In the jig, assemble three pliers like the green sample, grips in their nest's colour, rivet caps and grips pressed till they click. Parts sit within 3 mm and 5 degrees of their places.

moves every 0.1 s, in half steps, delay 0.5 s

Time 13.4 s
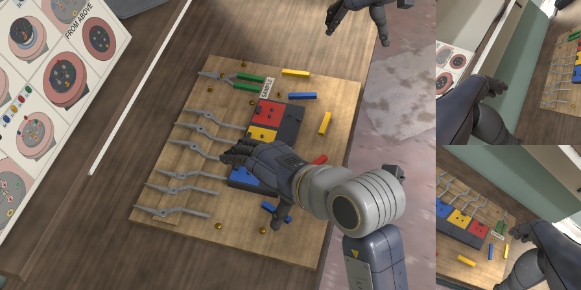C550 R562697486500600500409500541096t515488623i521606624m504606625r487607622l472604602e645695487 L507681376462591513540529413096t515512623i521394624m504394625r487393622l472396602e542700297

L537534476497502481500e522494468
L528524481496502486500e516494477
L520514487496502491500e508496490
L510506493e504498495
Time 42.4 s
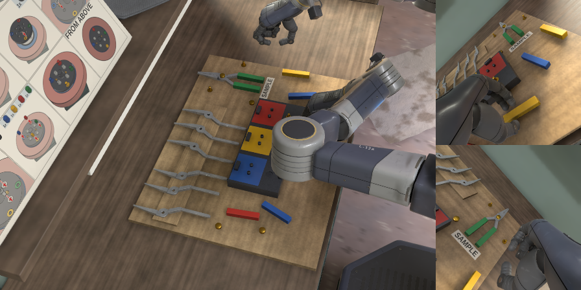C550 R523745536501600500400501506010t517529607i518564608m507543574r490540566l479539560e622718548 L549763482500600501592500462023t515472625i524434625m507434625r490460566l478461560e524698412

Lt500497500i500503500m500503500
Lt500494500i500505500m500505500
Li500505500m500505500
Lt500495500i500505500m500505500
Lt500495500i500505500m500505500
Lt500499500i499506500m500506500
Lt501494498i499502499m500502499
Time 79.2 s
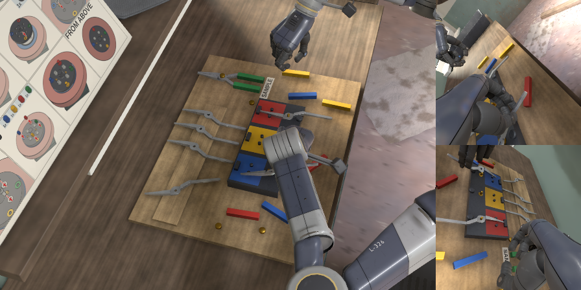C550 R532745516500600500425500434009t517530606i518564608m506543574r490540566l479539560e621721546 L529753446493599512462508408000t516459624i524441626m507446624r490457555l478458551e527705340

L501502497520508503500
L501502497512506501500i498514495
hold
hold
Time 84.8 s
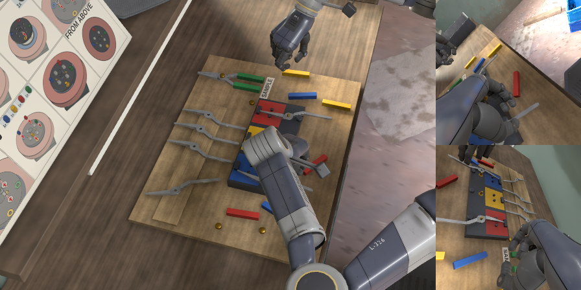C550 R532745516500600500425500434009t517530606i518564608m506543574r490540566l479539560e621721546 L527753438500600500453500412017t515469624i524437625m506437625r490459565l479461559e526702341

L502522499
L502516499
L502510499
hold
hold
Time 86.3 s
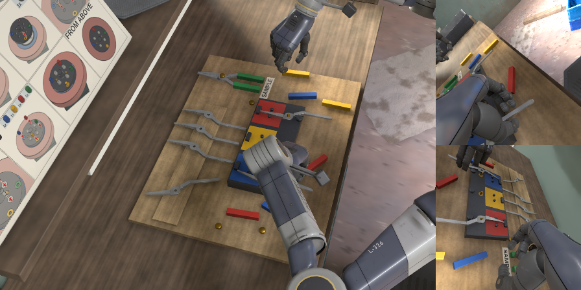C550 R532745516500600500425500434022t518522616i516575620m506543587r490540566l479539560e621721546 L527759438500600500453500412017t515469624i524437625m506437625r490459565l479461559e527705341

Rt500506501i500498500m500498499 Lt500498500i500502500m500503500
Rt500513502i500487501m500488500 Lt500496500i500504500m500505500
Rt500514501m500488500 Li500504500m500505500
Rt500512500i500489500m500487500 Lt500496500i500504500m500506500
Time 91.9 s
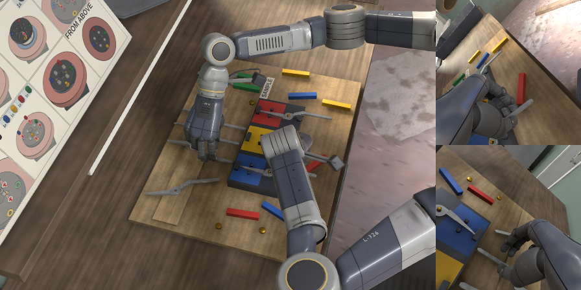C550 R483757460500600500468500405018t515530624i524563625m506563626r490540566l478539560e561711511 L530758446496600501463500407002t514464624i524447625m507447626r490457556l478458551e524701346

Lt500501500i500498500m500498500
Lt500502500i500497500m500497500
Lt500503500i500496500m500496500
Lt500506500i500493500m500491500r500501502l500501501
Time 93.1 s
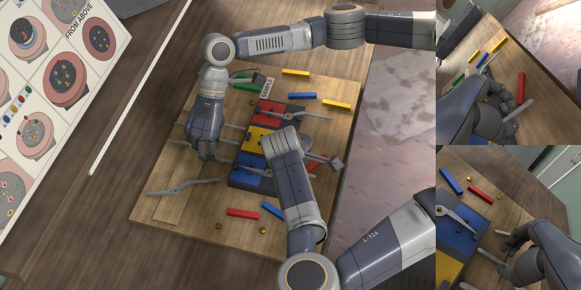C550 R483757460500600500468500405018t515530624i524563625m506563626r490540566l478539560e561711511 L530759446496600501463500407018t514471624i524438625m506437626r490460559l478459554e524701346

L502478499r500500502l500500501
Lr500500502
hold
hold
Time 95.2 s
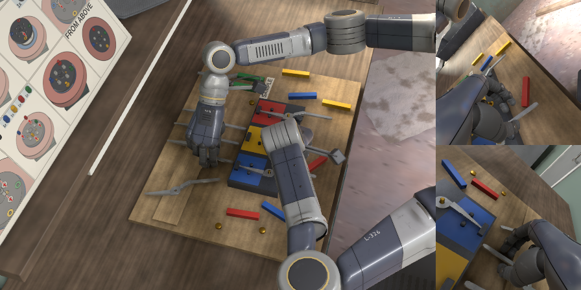C550 R483763460500600500469500405018t515530624i524563625m506563626r490540566l478539560e561714510 L530754446496600501463500407021t515472625i524433626m506439624r490460566l479461560e523699346

Lm500501497
Rt500504500i500497500m500496500 Lt500492501i499508501
Rt500506500i500496500m500495500 Lt500485501i499516500
Ri500496500m500494500 Lt500485498i500516496
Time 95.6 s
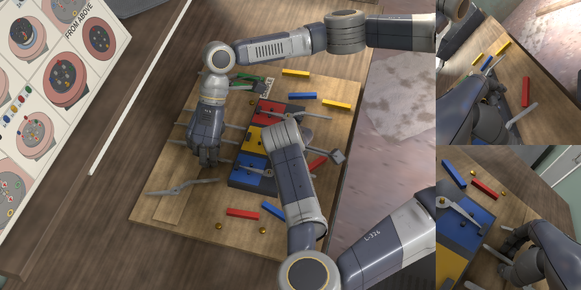C550 R483763460500600500469500405018t515530624i524563625m506563626r490540566l478539560e561714510 L530754446496600501463500407070t515510624i516396624m506455578r490460566l479461560e523699346

Rt500505500i500495500m500494500 Lt500487493i500514489
Rt500505500i500495500m500494500 Lt500487485i501513484
Rt500505500i500495500m500494500 Lt500489485i501511487
Rt500500499i500495500m500500499 Lt501489489i501510493
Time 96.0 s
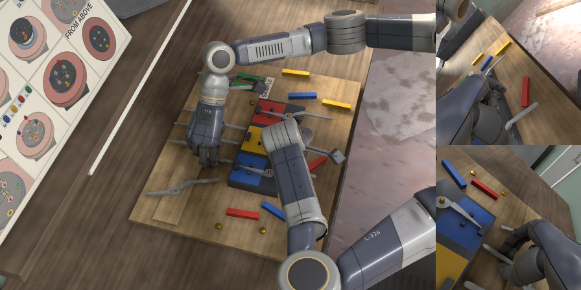C550 R483763460500600500469500405015t515532625i524562625m506561626r490540566l478539560e561714510 L530754446496600501463500407064t515508624i515400625m506456574r490460566l479461560e523699346

Rt500507498i499498499m500496498l500500499 Lt501489495i501509499
Rt501515495i498495498m499493496r500500497l501500497 Lt501490498i500505500
Rt502522492i498493497m499490495 Lt501492499i501505500
Rt502520492i498492497m499490495r500500497 Lt500503500i500501500
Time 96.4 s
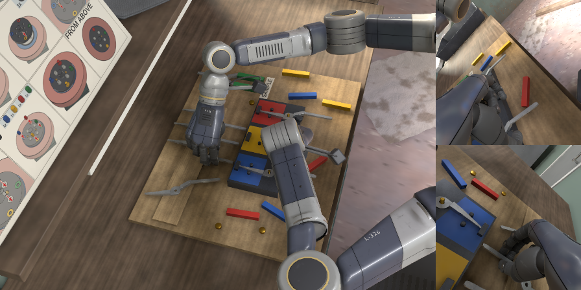C550 R483763460500600500469500405005t515536625i524557625m506556626r490540566l478539560e561714510 L530754446496600501463500407037t516490617i515419614m506456574r490460566l479461560e523699346

Ri499491496m500489495r500500497l501500497 Lt500502499i501504498m500500498r500500498l500500498
Rr500500497 Lt500501500i500502500m500500501r499500500l501500500
Rr500500497 Lt500497500m500500501
Rr500500497l500500498 Lt501496501m500500501r500500501l500500501
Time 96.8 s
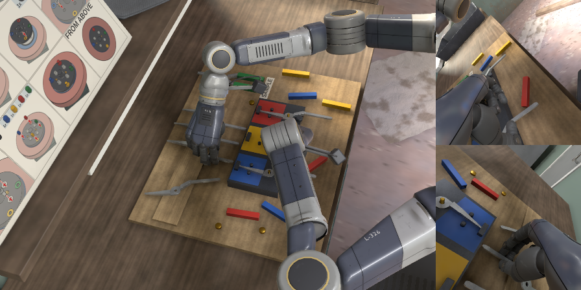C550 R483763460500600500469500405003t515538625i523555626m506555626r490540564l479539558e561714510 L530754446496600501463500407017t517476606i517431608m506456574r490460566l479461560e523699346

Lt500498500i500502500
Rr500501497l500501498 L499498498t500495498i501507497m500500497r500499498l500500498
L482498487500496500500t500500499i500501500m500500499r500499500l501500500
L460496471502490499500t500500501i500498501m500500501r500500501e513500477
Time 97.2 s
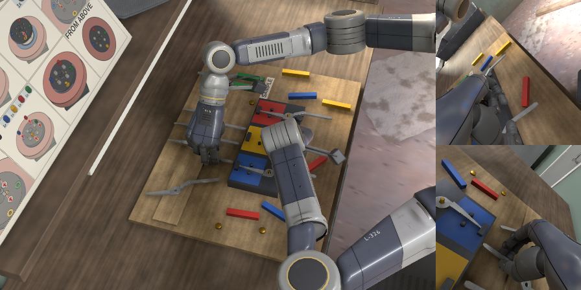C550 R483763460500600500469500405002t516538624i524555625m508555626r490540561l479539555e561714510 L530754446496600501463500407016t517476606i517434607m506457574r490460565l479461559e523699346

Rr499501499l500501499 L440494459501488497500t500501501m500500502l500500501e518502466
L429494451499486498500e519504467
R502488499 L424494450499484498500e518504470
R504476500r500502499l500501499 L423494448499484498500e516504476
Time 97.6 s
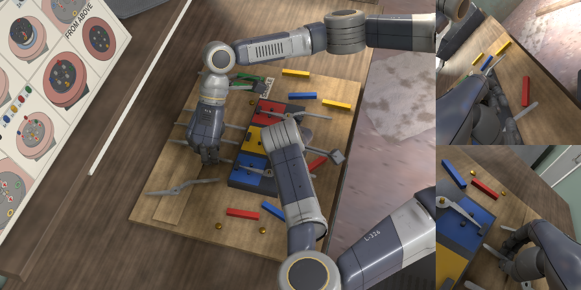C550 R483763460500600500469500405002t516538624i524555625m508555626r491540558l479540553e561714510 L529753446495600501463500407009t517471605i518437606m506457573r490459565l479461559e524699345

R506454499 L425494447499484498500e513504482
R512438496 L426494449499484498500e510502485
R539446480501502502500 L426496449499484498500e505500493
R573466462502502504500 L427502452499486498500
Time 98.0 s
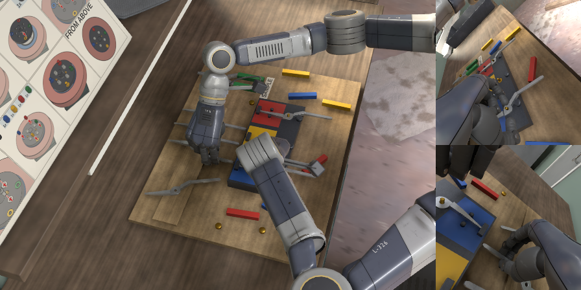C550 R483763460500600500469500405002t516538624i524555625m508554626r490541557l479541552e561714510 L517753438497600501471500404012t517472606i518434608m506457574r490460566l479461560e527699339

R595486452502502504500e538520546 L440520459499490498500
R599494448e537518539 L457540470500492500500
R600498445499502503500e532518531 L476548484498494501500
R600500445500502504500e526514524 L489544492498496501500
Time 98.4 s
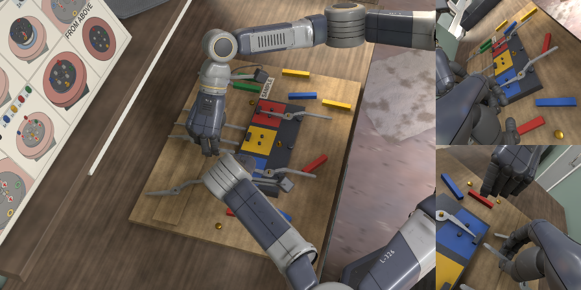C550 R485752459500600500469500405002t516538624i524555625m508555626r490543556l478542551e561711512 L498752425499600501485501401012t517472606i518434608m506457574r490460566l478461560e531700333

R597500449502502504500t503520493m497489494 L499528498
R590504452501502502500
R564518466
R535530484500500500500
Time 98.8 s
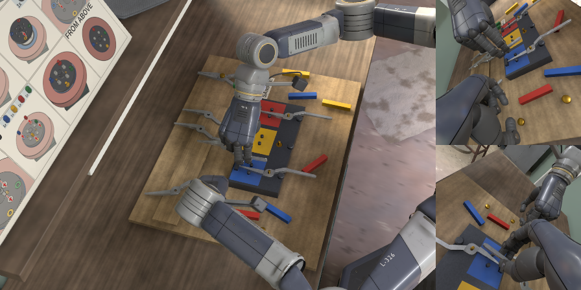C550 R505749449497600501467500406002t516538624i524555625m508555626r490543556l478542551e569714521 L486758417500600501493501400012t517472606i518434608m506457574r490460566l478461560e532703333

R513522495
hold
R502500499
hold
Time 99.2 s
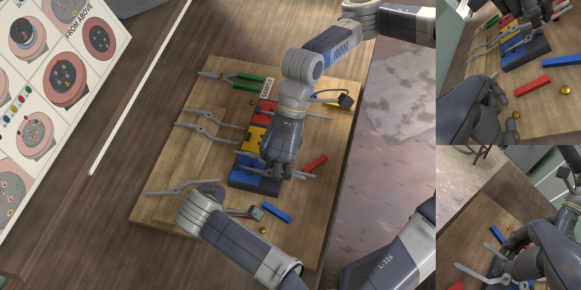C550 R524751438494600502466500406002t516538625i524555625m505554626r490543556l478542551e574717525 L485763416500600500494500400012t517472606i518434608m506457574r490460566l478461560e532706334

R503498501
hold
Rt501520492m501490495
R501498502
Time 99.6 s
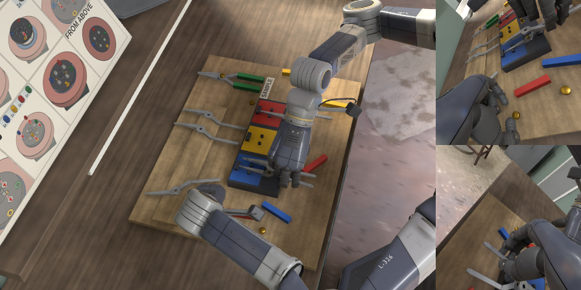C550 R526755437495600502465500406002t516538625i524555625m505554626r490543556l478542551e575720525 L485763416500600500494500400012t517472606i518434608m506457574r490460566l478461560e532706334

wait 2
R501502502501492502500
R501506502502484504500
R503510501
R503512501
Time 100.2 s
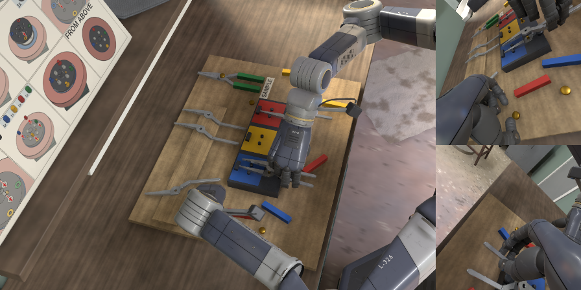C550 R527755437495600502465500406002t516538625i524555625m506554626r490543556l478542551e575720525 L485763416500600500494500400012t517472606i518434608m506457574r490460566l478461560e532706334

R503512501e504502503
R503510501
R503508501
R503506501
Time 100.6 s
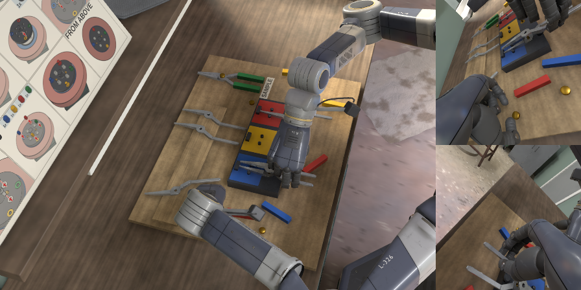C550 R526755437493600502471500404002t516538625i524555625m507554626r490543556l478542551e575720525 L485763416500600500494500400012t517472606i518434608m506457574r490460566l478461560e532706334

hold
R503500501
hold
hold
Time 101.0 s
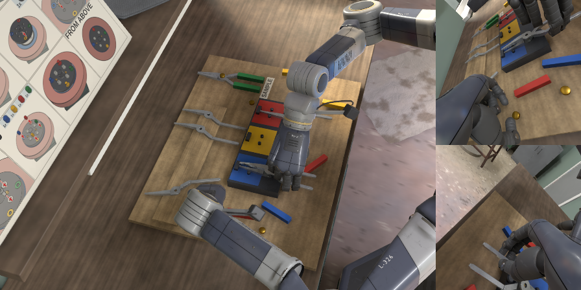C550 R526758437493600502472500404002t516538625i524555625m507554626r490543556l478542551e576721525 L485763416500600500494500400012t517472606i518434608m506457574r490460566l478461560e532706334

hold
hold
R502500499
hold
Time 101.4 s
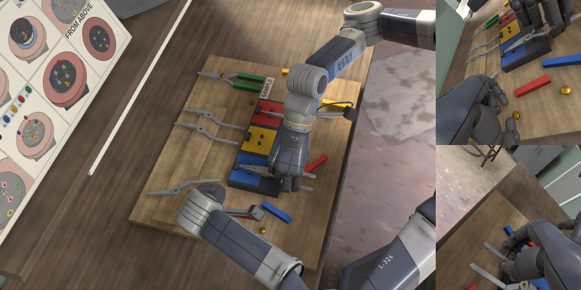C550 R526759437493600502472500404002t516538625i524555625m507554626r490543556l478542551e576722525 L485763416500600500494500400012t517472606i518434608m506457574r490460566l478461560e532706334

hold
hold
Rt500510497i499496499m499495498
Rt500499500i500499500m500499500
Rt500498500i500501500m500501500
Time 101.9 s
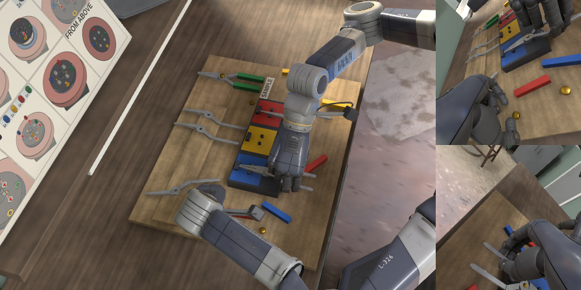C550 R526759437493600502472500404002t516538625i524555625m507554626r490543556l478542551e576722525 L485763416500600500494500400012t517472606i518434608m506457574r490460566l478461560e532706334

Rt500498500i500503500m500503500
Rt500498500i500504500m500504500
Rt500494500i500508500m500509500r500499502l500499501
Rt499495499i500505500m500507499r500497503l501497503
Ri499503500m500504499r500498506l501498505
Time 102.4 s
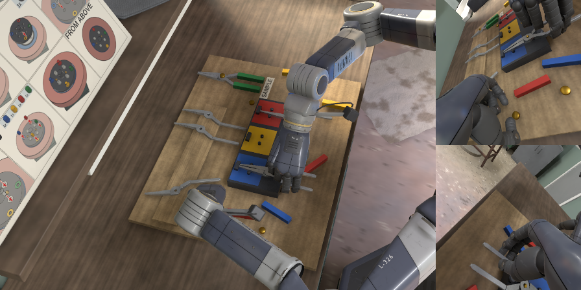C550 R526759437493600502472500404003t516537625i525556625m507555626r490543556l478542551e576722525 L485763416500600500494500400012t517472606i518434608m506457574r490460566l478461560e532706334

Rr500499504l500499503
Rr500500503l500500502
Rr500500502l500500502
Rr500500502
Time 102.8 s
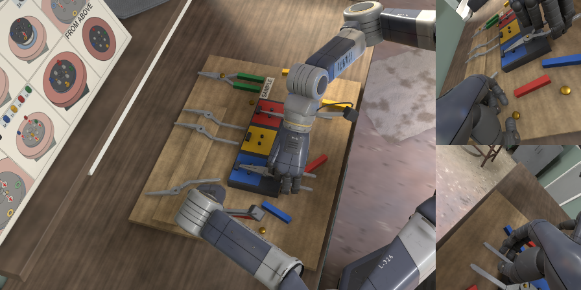C550 R526759437493600502472500404012t516533625i525560625m507559626r490543556l478542551e576722525 L485763416500600500494500400012t517472606i518434608m506457574r490460566l478461560e532706334

Rr500500502
Rr500500502l500500502
Rr500500502
R503494501r500500502 L503502501
R503484501l501500501 L501510502
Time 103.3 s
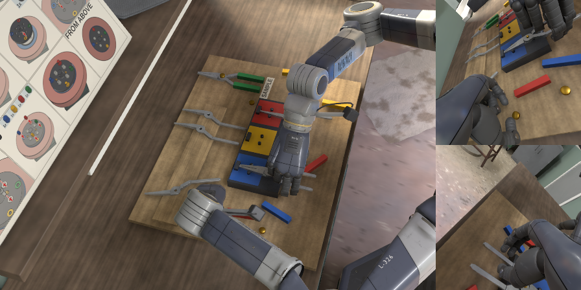C550 R526759437493600502472500404018t515530624i524563625m507563625r490540563l478539556e576722525 L485763416500600500494500400012t517472606i518434608m506457574r490460566l478461560e532706334

R502474499 L500518500
R502470499 L503520501
R503476501 L503516501
L503512501
L503506501
hold
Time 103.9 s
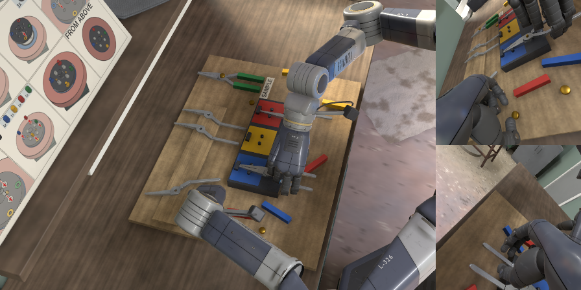C550 R526758437493600502472500404018t515530624i524563625m507563625r490540565l478539559e576721525 L485763416500600500494500400012t517472606i518434608m506457574r490460566l478461560e532707334

hold
Lt500495500i500505500
hold
Li500505500
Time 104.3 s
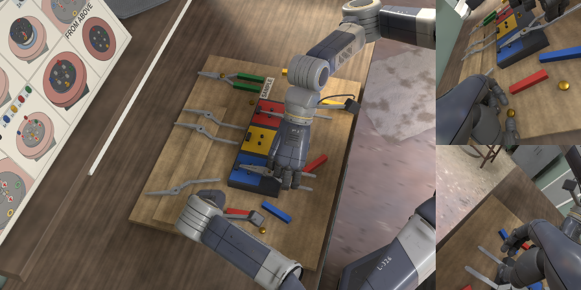C550 R526753437493600502472500404018t515530624i524563625m507563625r490540566l479539559e574719525 L485767416500600500494500400012t517472606i518434608m506457574r490460566l478461560e532709334

Li501505500
Li501505500
Lt501498500i501506500
Lt501502500i500501499
R502498499 Lt500499499i500502498m500500499r500500498l500500499
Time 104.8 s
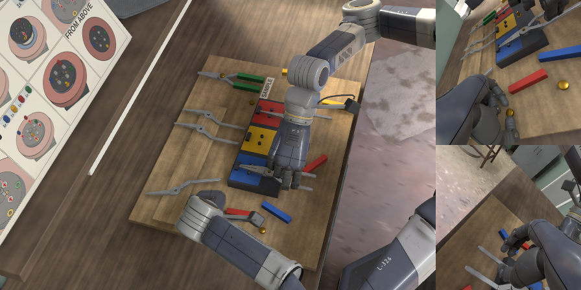C550 R526753437493600502472500404018t515530624i524563625m507563625r490540566l479539559e575719525 L485768416500600500494500400007t517469606i518437608m506457574r490460566l478461560e532709334

Lt500497498i500503497m500500497r500500497l501500497
Lt500495498
R490498516 L503494501m500500497r500500497l501499497
R473496543499500498500 L503484501t500497499i501504499m500500497r500500497l501500498
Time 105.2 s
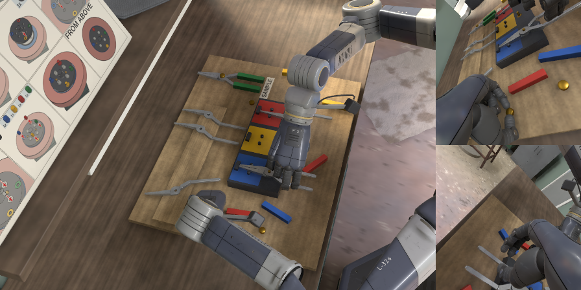C550 R526753437493600502472500404018t515530624i524563625m507563625r490540566l479539559e575719525 L485768416500600500494500400003t517467606i519442609m506457574r490460566l478461560e532709334

R455494569498502496500e514492518 L501468502m500500497l500500498e495480498
R444494583498502496500e512488519 L501450502i501504499m500500497r500500497l500500498e494468497
R439494591499502498500e507488512 L513442511m500500497l500500498
R437492592498502496500e501488506 L535444531t500496498i500505498m500500497r500499498l500499498
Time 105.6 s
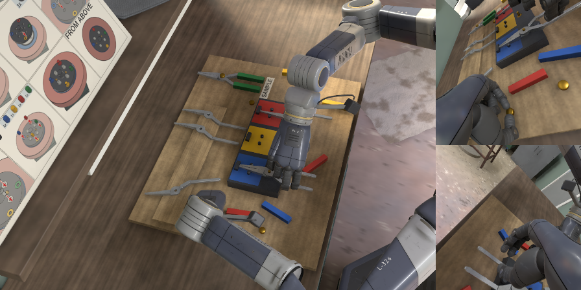C550 R526753437493600502472500404018t515530624i524563625m507563625r490540566l479539559e574719525 L485768416500600500494500400002t518467606i518442608m506457572r490460564l479461557e532709334

R437492590e491482500 L552460552
R437494590501502497500 L565482568m500499498r500499499l500499499
R438496589500502496500 L571496575
R438498589498502496500 L574498576r500499499e479488529
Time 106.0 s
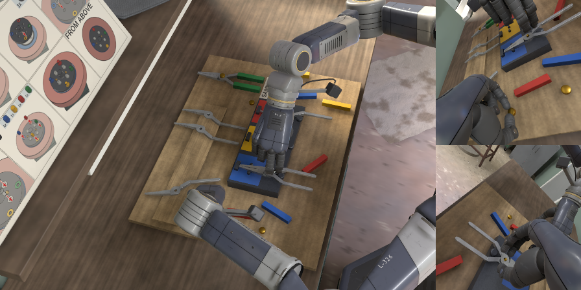C550 R519753447495600502471500404018t515530624i524563625m507563625r490540566l479539559e577718528 L485763416500600500494500400001t518466606i519443608m506457569r490460561l479461555e532705334

R451512573499502498500 L572500573e476482535
R471532544 L567502567e476484540
R488536520 L552512552
L531524529
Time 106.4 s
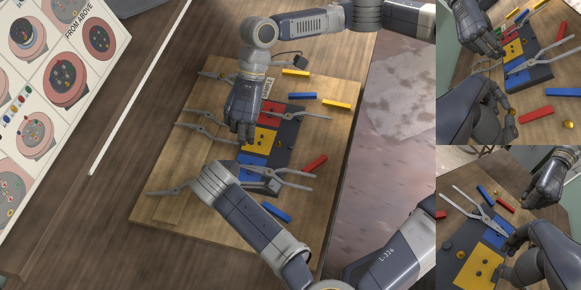C550 R505751467497600500470500405018t515530624i524563625m507563625r490540566l479539559e576714529 L493753424500600500494500400001t518466606i518443609m506456566r490459559l479460553e530700335

L515526512
R502498499 L505512502
L502502499
hold
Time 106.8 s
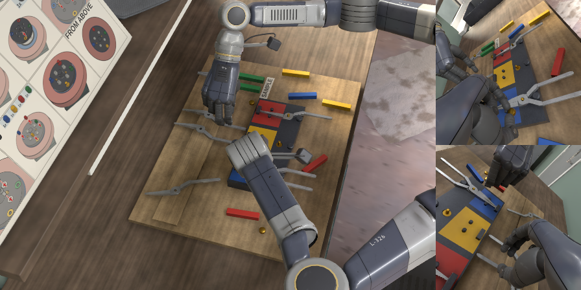C550 R493753484500600499469499405018t515530624i524563625m507563625r490540566l479539559e572712526 L508754441500600500494500400001t518466606i518443609m506455565r490458558l478459552e525696342

hold
L499500498
L497504499
L497506499
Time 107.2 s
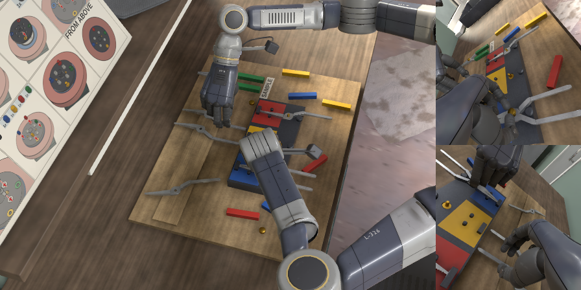C550 R491757486500600500469500405018t515530624i524563625m507563625r490540566l479539559e571713525 L514758447500600500494500400001t518466606i518443609m506455565r490458558l478459552e524698345

L500506500
L502504499
L502504499
L502504499
hold
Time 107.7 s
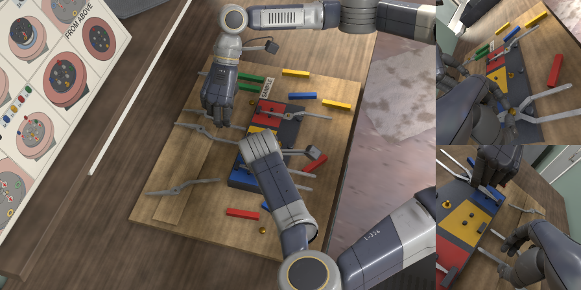C550 R491757486500600500469500405018t515530624i524563625m507563625r490540566l479539559e571713525 L513758447500600500494500400001t518466606i518443609m506455565r490458558l478459552e524699345

hold
hold
hold
L502506499t499495497i501507496
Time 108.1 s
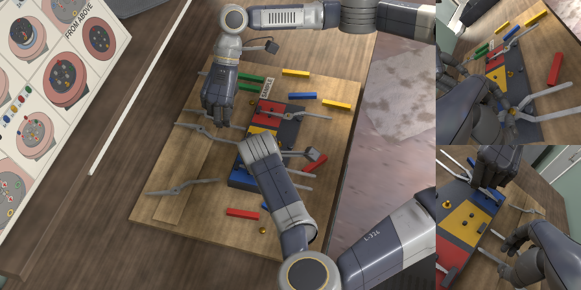C550 R492757486500600500469500405018t515530624i524563625m507563625r490540566l479539559e571713525 L513759447500600500494500400002t518466606i518443609m506455565r490458558l478459552e524699345

L502508499t500489494i502512493m500500501
L502516499t501482490i504517489
L502526499t502481489i504518488m500500499r499499499l500499499
L504534498
L501542497r499499498
